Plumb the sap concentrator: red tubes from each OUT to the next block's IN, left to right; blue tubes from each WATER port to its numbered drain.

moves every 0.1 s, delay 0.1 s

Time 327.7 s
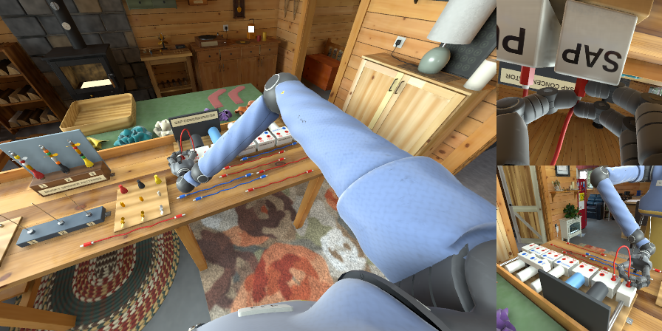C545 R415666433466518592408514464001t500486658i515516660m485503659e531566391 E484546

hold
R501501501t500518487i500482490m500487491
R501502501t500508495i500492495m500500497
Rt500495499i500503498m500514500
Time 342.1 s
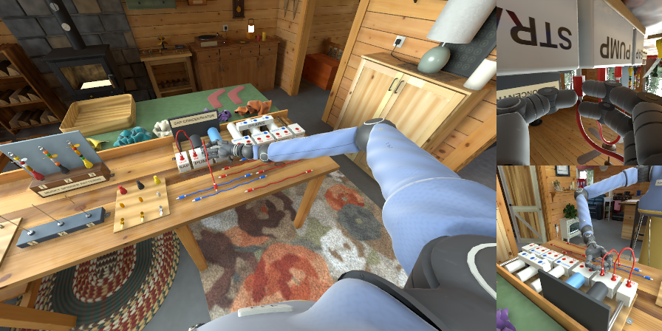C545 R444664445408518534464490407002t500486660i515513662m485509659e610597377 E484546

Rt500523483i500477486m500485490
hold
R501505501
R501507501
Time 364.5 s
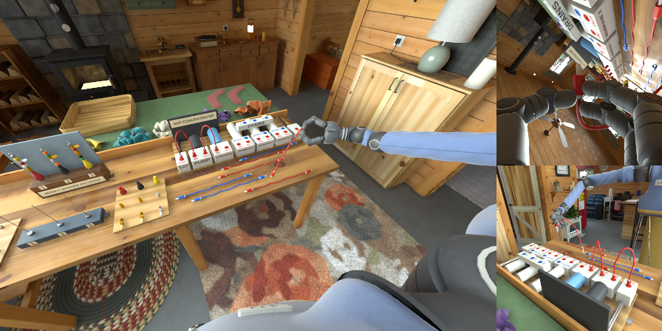C545 R570635446407509536478563425004t500485659i515513661m485511659e677568323 E484546

R477472497508498529500e482533520
R472470496509499531500t500514492i500487493m500492495e476539524
R465468494509499532500e470545527
R460473492507498528500e470543524
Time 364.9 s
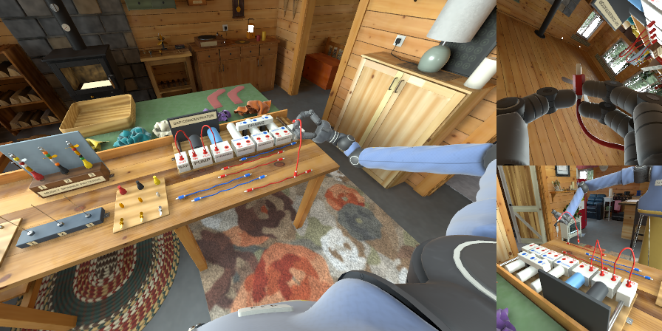C545 R559620444411468532455558432003t500486659i515513661m485510659e669582332 E484546

R456480490506499521500t500515490i500485492m500491495e473532521
R450487487504500514500e477519519
R443493484503499509500
R439497483t500516489i500484491m500491495
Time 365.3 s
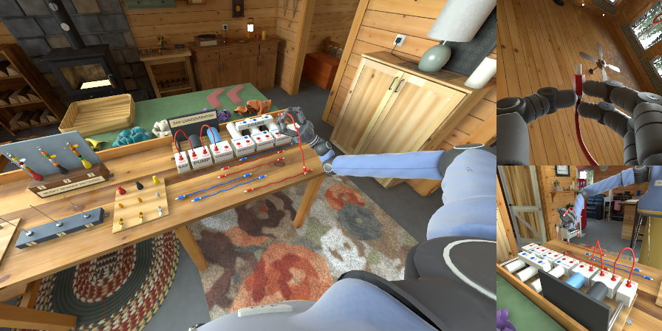C545 R539610439422444528442549436002t500486659i515513661m485509658e657596341 E484546

R439500483t500515490i500485492m500492496e485503514
R441501484t500512492i500487494m500494497e485500515
R444502485t500515491i500485493m500493496e483501516
R443504486t500517489i500483491m500491495e480503517
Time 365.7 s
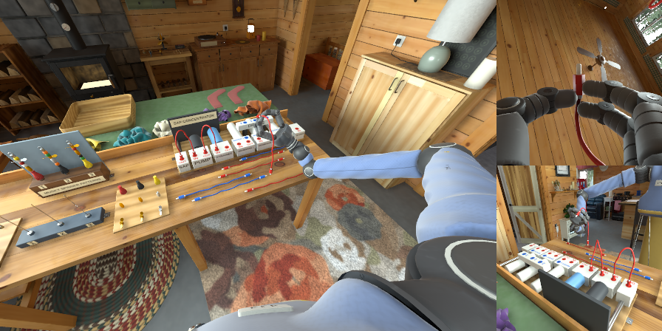C545 R513608432424441527441548436002t500486659i515513661m485509658e648600350 E484546

R442507488499500499500t500519487i500482490m500489494e476505518
R445514493497500498500t500516489i500484491m500491495e476506517
R451521500494499496500t500515490i500484492m500492496e479503515
R462531509489499492500t500517489i500483491m500491495e487496511
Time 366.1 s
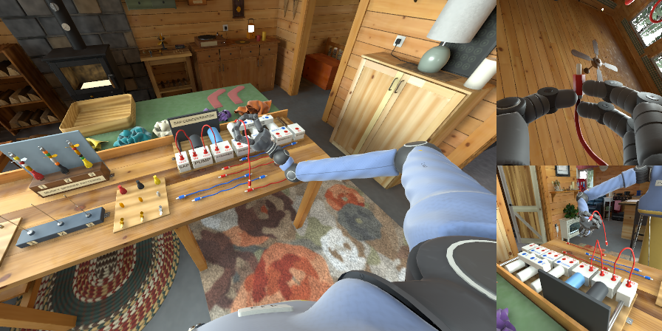C545 R489612427423443528441547434002t500486660i515513661m485508658e637605357 E484546

R471539518483498488500t500519487i500481490m500489494e497487508
R481544524477497484500t500521485i500479488m500487492e508476505
R487546529473497481500t500522484e513467505
R491547533470497478500i500478487m500487492e513458507
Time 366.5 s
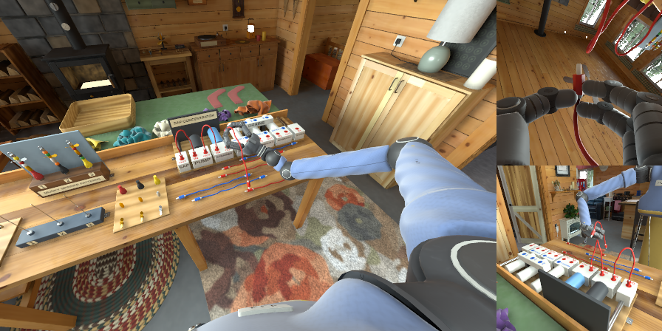C545 R477629435414466537451537421001t500486660i515513662m485507658e633604361 E484546

R492549534468496476500t500523483e507456511
R494544535470496478500i500477487m500486492e499457515
R495539533473497480500e492461517
R497530528480499484500e488470516
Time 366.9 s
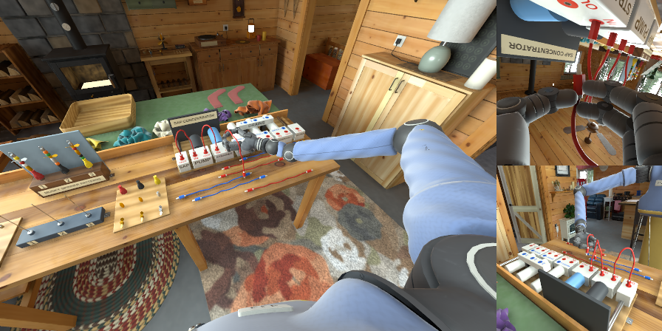C545 R472649448408508537464512408001t500486660i515513662m485507658e633591366 E484546

R498521521486499488500
R498513514491499493500t500524482i500477486m500486491
R499506509496500496500
R500504505
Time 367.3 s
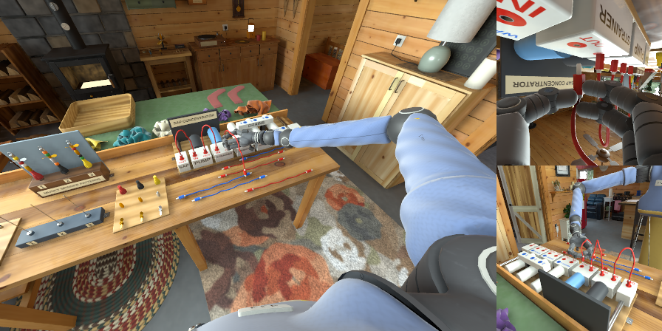C545 R471657455409527532466500406001t500486660i515513662m485507658e627584371 E484546

R500502502499500499500
hold
hold
hold
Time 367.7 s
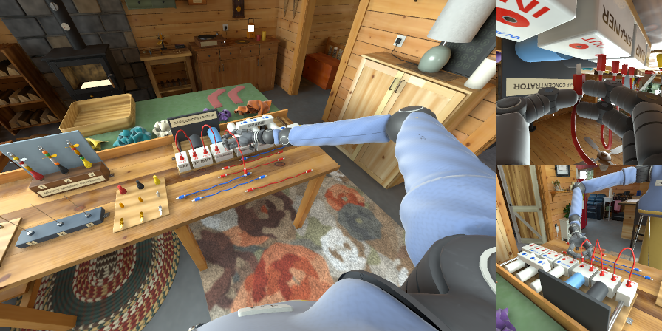C545 R471657456410528532466500406001t500486660i515513662m485507658e627583372 E484546

hold
hold
hold
R502503503499501503500
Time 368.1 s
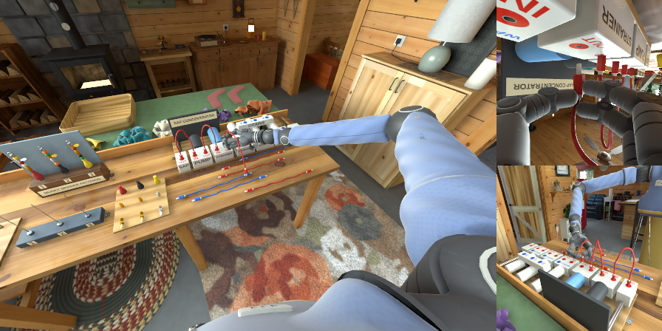C545 R471657456410528532466500406001t500486660i515513662m485507658e627583372 E484546

R504505503497501506500
R506508503496501509500
R506509503497501509500
R504511503498501506500
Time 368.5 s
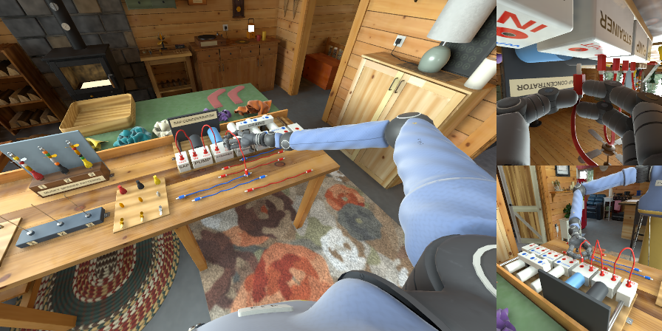C545 R472658456408521533465493406001t500486660i515513662m485507658e627588370 E484546

R502512502499501503500
R500512501
R500510501
R500507501
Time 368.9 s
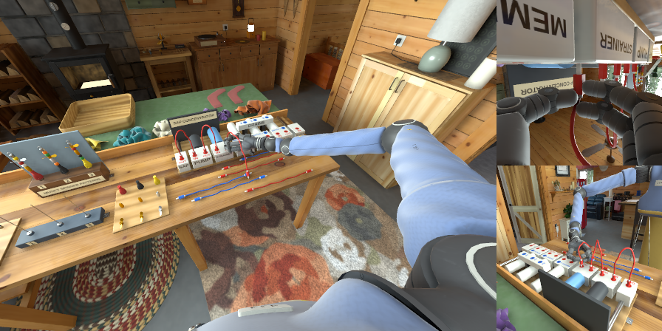C545 R473662456407518534465491407001t500486660i515513662m485507658e626593369 E484546

R501506501
R501506501499500500500
R501505502
Re502492501
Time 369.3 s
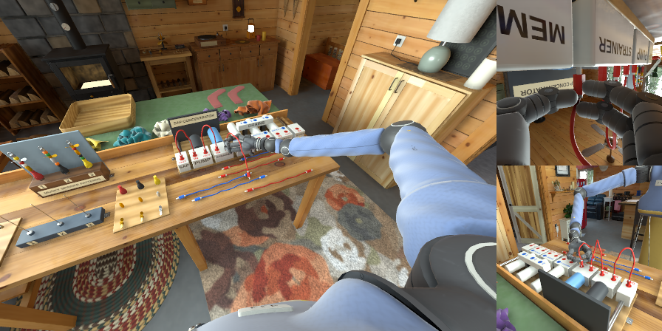C545 R473663457407517534465491407001t500486660i515513662m485507658e626594369 E484546

hold
hold
R501506501
R501507501
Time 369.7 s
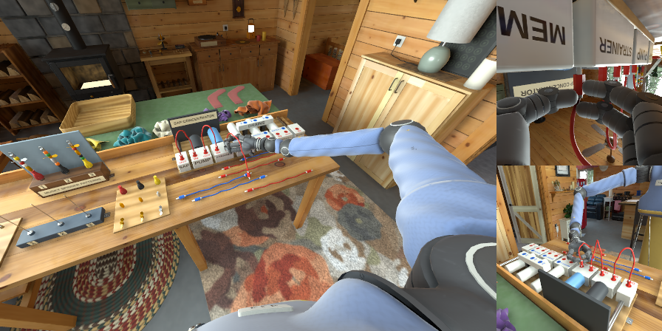C545 R473663457407517533465491407001t500486660i515513662m485507658e625594370 E484546

R501510501
R501512501
R501512501
R501514501
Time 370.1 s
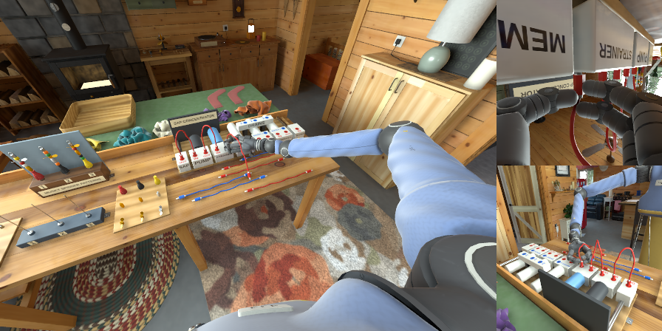C545 R473665457407517534465491407001t500487660i515513662m485507658e625595370 E484546

R502516501
R502517501
hold
hold
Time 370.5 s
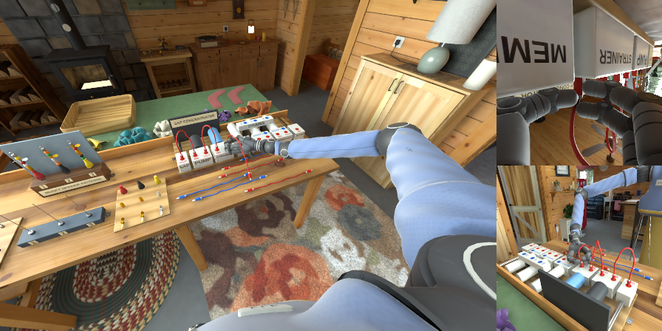C545 R473666458407517534465491407001t500487660i515513662m485507658e624596371 E484546

R501507502
R501502503
R501501503
R501500503
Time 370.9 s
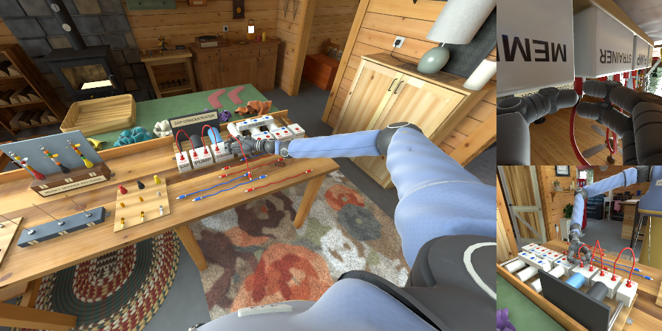C545 R473666458407518533465491407001t500487660i515513662m485507658e625596371 E484546

hold
hold
hold
R501500502t500521484i500479487m500488492
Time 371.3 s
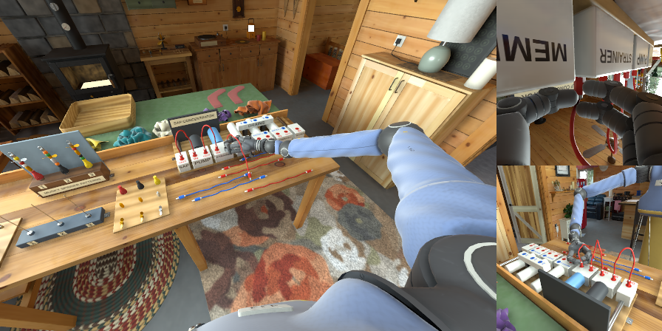C545 R473666457407518533465490407001t500487660i515513662m485507658e625595369 E484546

R501499501t500509492i500490493m500499497
Rt500495497i500504497m500511501
R502499501t500489499i500509498m500515502
R506499500t500489500i500511499m500514502
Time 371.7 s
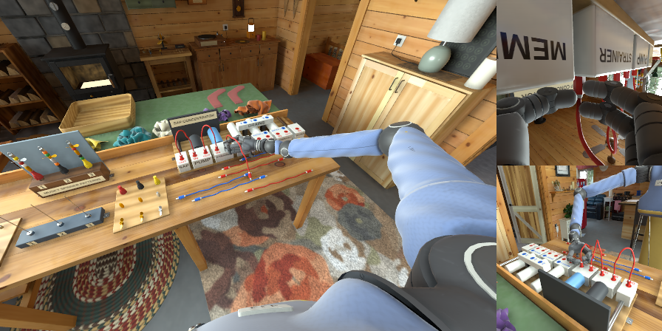C545 R472665456407518533465491407007t500484658i515514660m485513658e625595369 E484546

R510501498t500492500i500508500
R517500495t500498499i500503500m500503500
R527499491e525485489
R542498487t500501500i500499500m500499500e535483482
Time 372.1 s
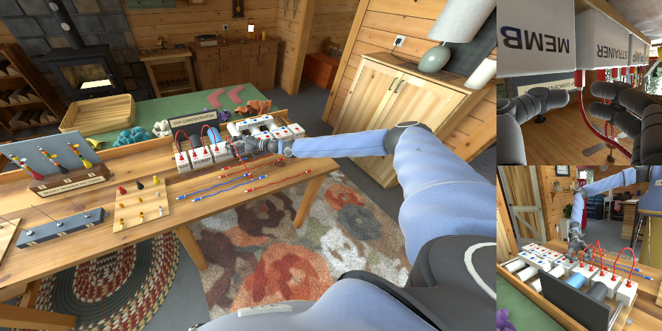C545 R478664454408518534464491407026t500475658i515523660m485524660e629594367 E484546

R551499481499500499500m500499500e543480475
R550501473498502495500e547473471
R542502465496504489500
R529503455492507481500
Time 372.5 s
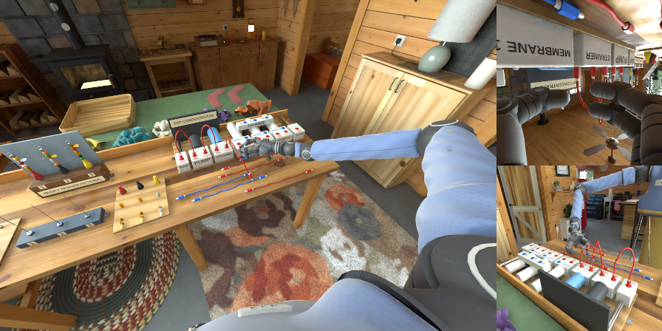C545 R498663444410523536461491408024t500476658i515523660m485523660e644587358 E484546

R517503446489510475500
R508503442488511472500e517459491
R504505443488511470500
R502506454490509473500
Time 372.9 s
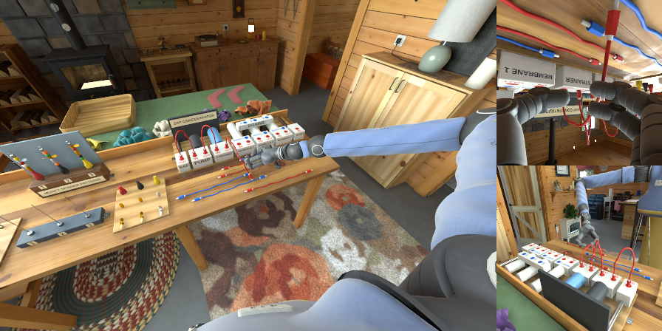C545 R504664421430557542445494417024t500476658i515522660m485523660e657572350 E484546

R501508467492507478500
R501509482494505485500
R499509494496503492500
hold
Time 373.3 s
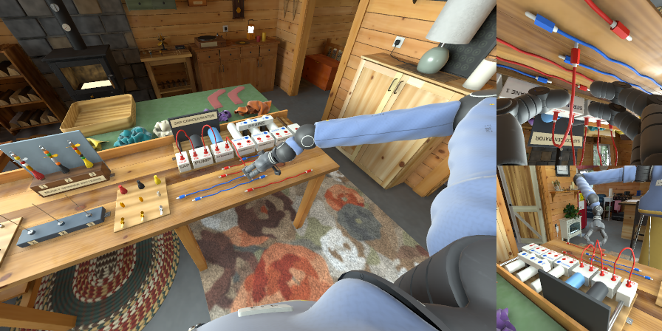C545 R506666409452577542437502423024t500476658i515522660m485523660e651565358 E484546

hold
hold
R499502500
R499502500500500499500
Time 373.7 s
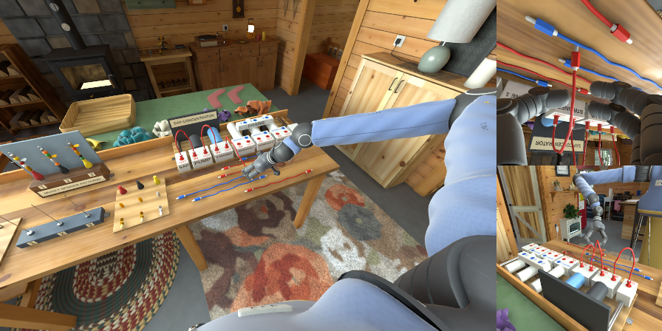C545 R505667408453578541436502423024t500476658i515522660m485523660e648564359 E484546

hold
R500503501
R501508502500500501500
R501515504501500503500e504503497
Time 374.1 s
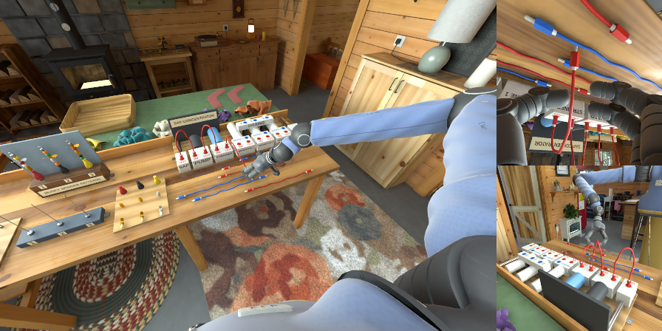C545 R505668408453578541436502423024t500476658i515522660m485523660e648564360 E484546

R501525507503500504500e504510496
R500530509504499504500
R499530508503499504500
R497524508502500503500
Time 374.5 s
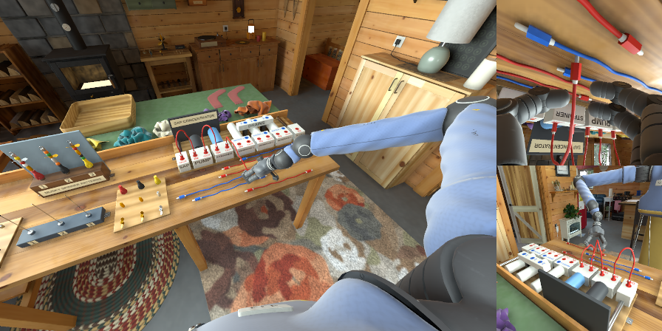C545 R505677411449575544437502423024t500476658i515522660m485523660e649570359 E484546

R495517507501500502500
R495511506t500504500i500495500m500495500
R496507503
R497505502t500504500i500495500m500495500
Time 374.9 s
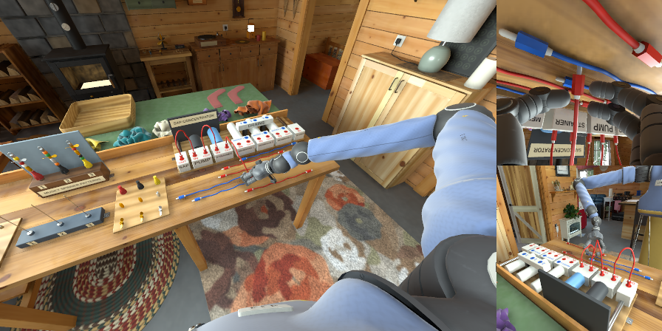C545 R502683413448573544437502423020t500478658i515520660m485521660e646575359 E484546

Rt500503500i500495500m500495500
Rt500503500i500495500m500495500
Rt500503500i500495500m500495500
Rt500501500i500500501m500495500
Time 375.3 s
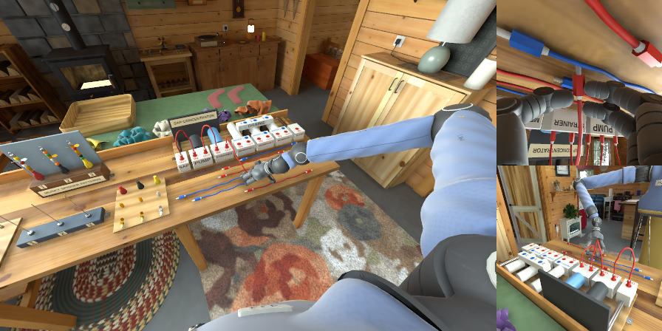C545 R502684413448573545437502423011t500482659i515515660m485515660e646575360 E484546

Rt500499500i500501500m500495500
Rm500494500
Rm500494499
Rm500494499
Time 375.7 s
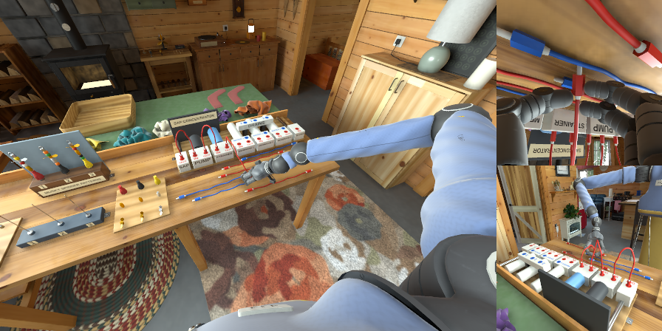C545 R502684414448573545437502423010t500480659i515515660m485510661e646575360 E484546

Rm500494499
Rt500503499i500499499m500498499
Rt500510496i500493497m500495496
Rt500513494i500490496m500493495
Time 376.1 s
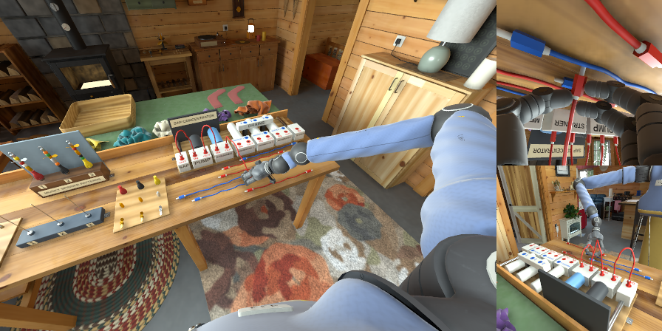C545 R502684413448573545437502423007t500481659i515515660m485506660e646575360 E484546

Rt500510495i500492496m500494496
R501502501t500507497i500493498m500495498
Rt500504498i500495499m500497499
R500502501i500496499m500498499
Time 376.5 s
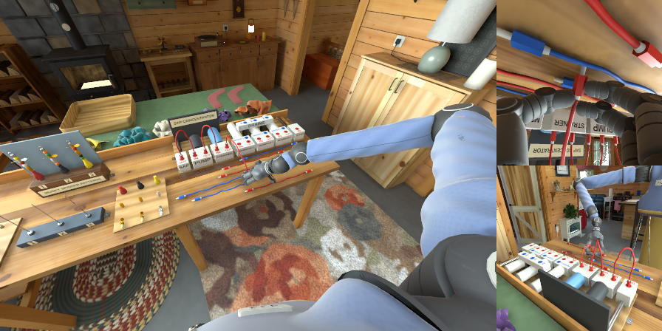C545 R502684413448573545437502423005t500483659i515515660m485506660e646575360 E484546

Rt500504498
Rm500497498
hold
R500500501
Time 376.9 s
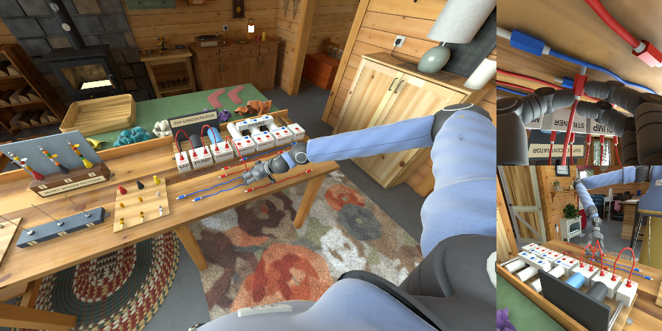C545 R502684413448573545437502423005t500483659i515515661m485506660e646575360 E484546

R500497502
R499492507501501501500i500495498
R497486512502501503500e503491499
R496480522505501505500e504491498
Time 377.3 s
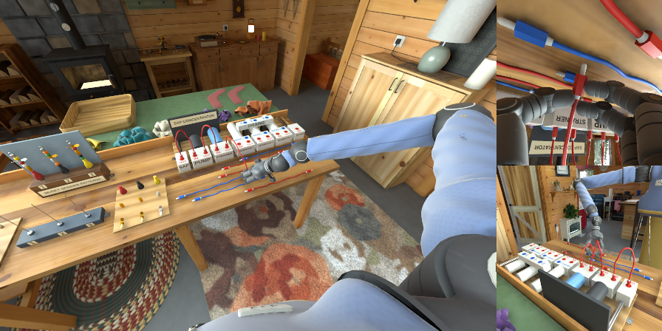C545 R501680415447572546436502423005t500483659i515515661m485506660e646575360 E484546

R495476533508502508500e505496496
R493474544511503511500e506502495
R493473551513503512500e502506497
R492473556515504514500e498509500
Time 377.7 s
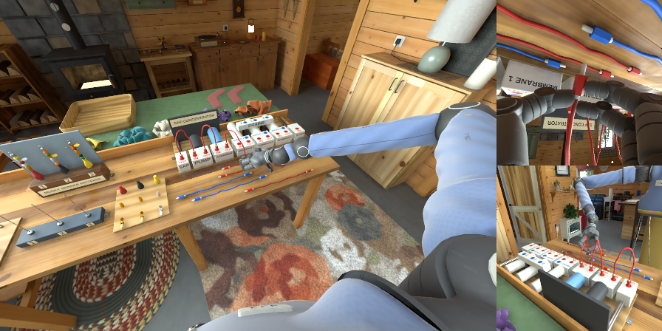C545 R499668430441558556433504425005t500483659i515515661m485506660e647574359 E484546

R491473559516504515500
R489477556514503513500
R487484549511503510500
R485493539508502507500e480511513
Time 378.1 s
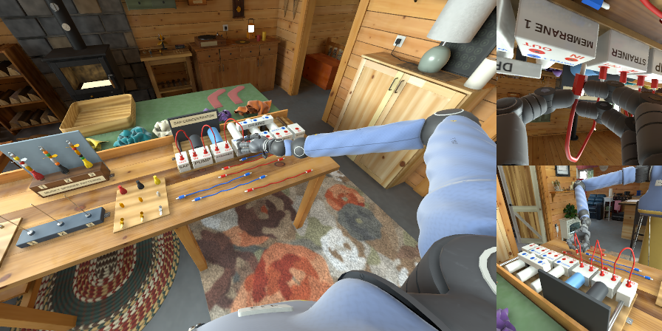C545 R494657454436535568429506430005t500483659i515515661m485506660e644580361 E484546

R485499529505502504500e481506513
R488503518502501502500e485503510
R492503510
R497502505
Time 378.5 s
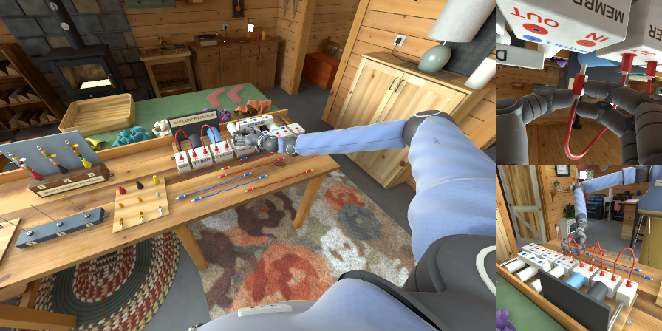C545 R489655464435528571428506431005t500483659i515515661m485506660e635584365 E484546

hold
hold
hold
hold
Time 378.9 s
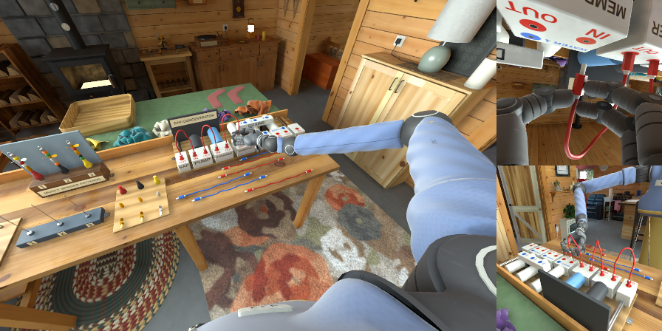C545 R488655465435528571428506431005t500483659i515515661m485506660e635584366 E484546

hold
R501503502
R501503502
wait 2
R500504500503500500500
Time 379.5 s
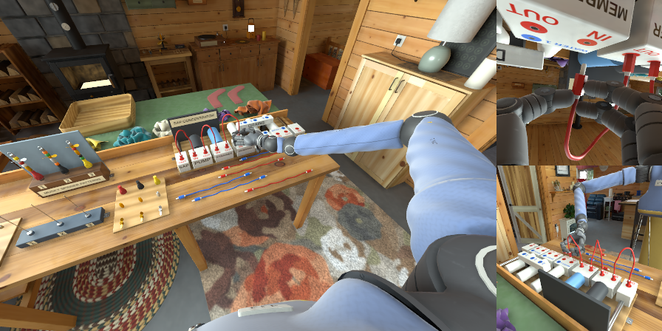C545 R488656465435528571428506431005t500483659i515515661m485506660e634584366 E484546

R500507499507499499500
R500511498508498498500
R500512498508498498500
R501513499
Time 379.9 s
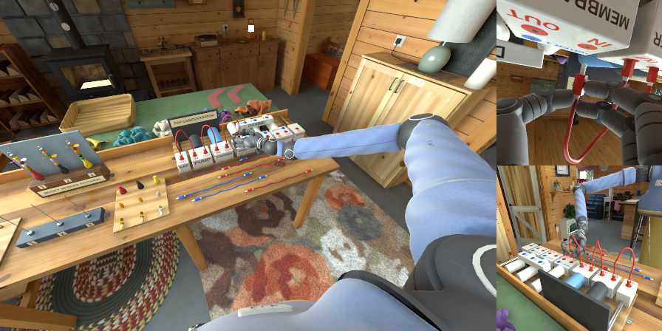C545 R488657464434524572429513431005t500483659i515515661m485506660e634587366 E484546

R501513501502500500500
R501511502
R501511501
R501508501
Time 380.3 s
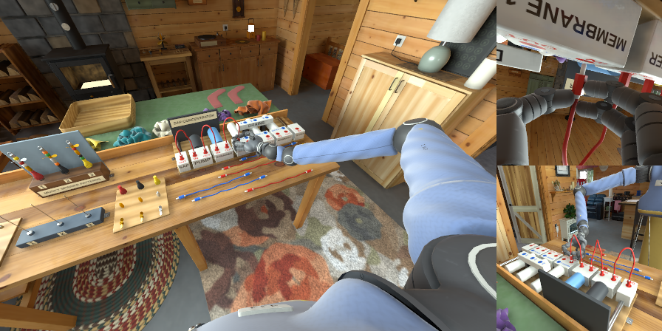C545 R488662464434521572430517431005t500483659i515515661m485506660e632591366 E484546

R500506502
hold
hold
hold
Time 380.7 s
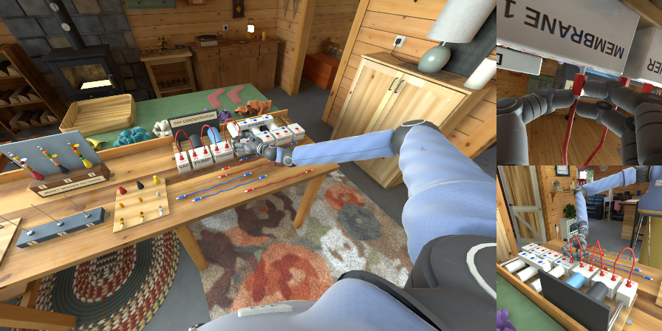C545 R488663464434521572430517431005t500483659i515514661m485506660e632592366 E484546

R501506502
R501508502
R501510502499501502500e500497501
R501512501498501502500e499499501
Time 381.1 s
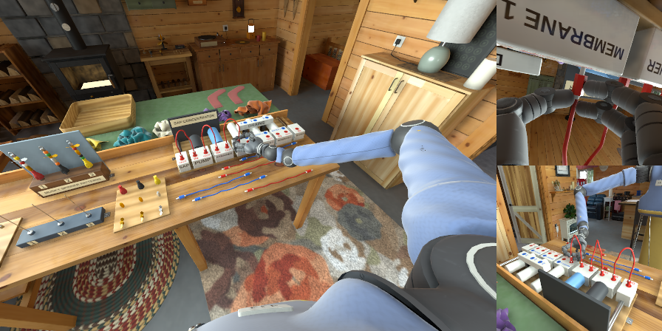C545 R489663464434521572430517431005t500483659i515514661m485506660e632592367 E484546

R500514501497501502500
R500514501497500503500
R500516501497500503500
R500517500
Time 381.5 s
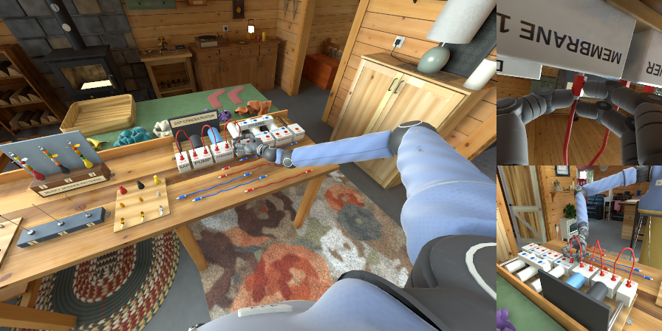C545 R489665465434520573428513431005t500482659i515514660m485506660e631593368 E484546

hold
hold
hold
R500517500496501503500
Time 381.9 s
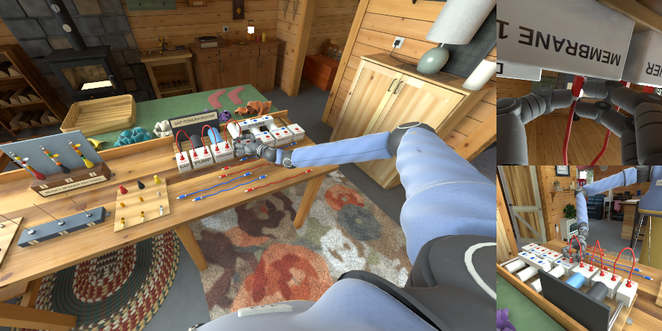C545 R489665466434520573428511432006t500481659i515514660m485505660e631594369 E484546

R500518500495501504500
R499517500496501503500
R499513501
R499513501
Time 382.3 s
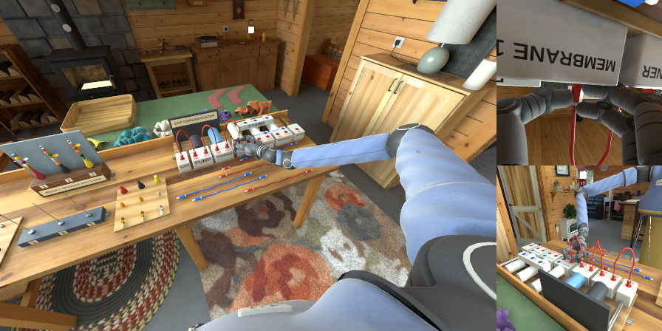C545 R489667466434521572427506432006t500481659i515513660m485507660e631595368 E484546

R499513501500500500500
Rt500507497i500497499m500495498
hold
Rt500508497i500496499
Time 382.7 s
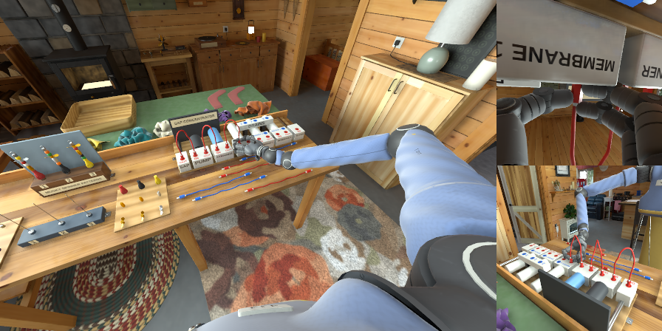C545 R489667466434521573427505432006t500481659i515512659m485507660e631595368 E484546

R499515501499500501500
R499516501498500502500t500509496i500495498m500494497
R499517501498501502500
R499518501
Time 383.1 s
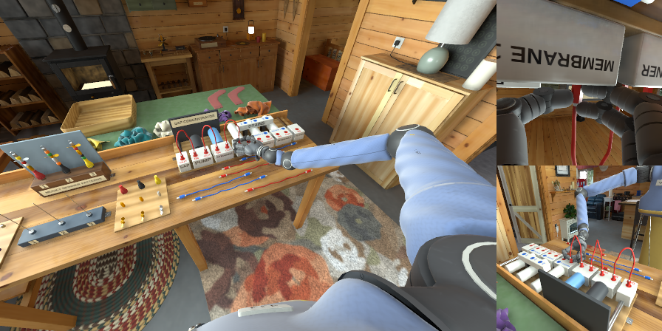C545 R489667466434520572427503432005t500481659i515512659m485507660e631596368 E484546

Rt500510496i500495498m500492497
hold
Rt500511495i500494497m500492496
hold
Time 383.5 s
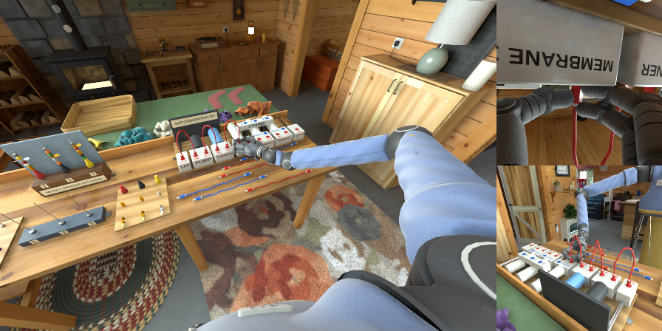C545 R489668467434520573426502433005t500482658i515512659m485507660e631596369 E484546

R499519501t500512495i500493497m500491496
R499520501
R500521501t500513494m500490495
R499522501
